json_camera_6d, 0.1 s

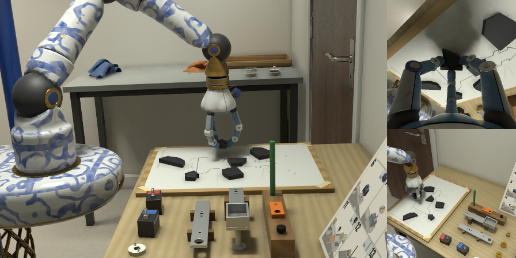R 71 35 1327, 5 95 29, 41 25 -88, 28, tips 0 -24 147, 21 13 146, -15 9 144. Base. Camera 454, -5 -96 -28
{"arm": {"position": [0.071, 0.035, 1.327], "rotation": [0.912, -0.162, 0.377, 0.408, 0.249, -0.878], "gripper": 0.028, "thumb": [0.000, -0.024, 0.147], "index": [0.021, 0.013, 0.146], "middle": [-0.015, 0.009, 0.144]}, "base": [0.000, 0.000, 0.000]}

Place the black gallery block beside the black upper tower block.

{"arm": {"position": [0.082, 0.027, 1.315], "rotation": [0.764, -0.221, 0.606, 0.643, 0.196, -0.740], "gripper": 0.013, "thumb": [0.000, -0.016, 0.144], "index": [0.014, 0.004, 0.142], "middle": [-0.013, 0.007, 0.143]}, "base": [0.000, 0.000, 0.000]}
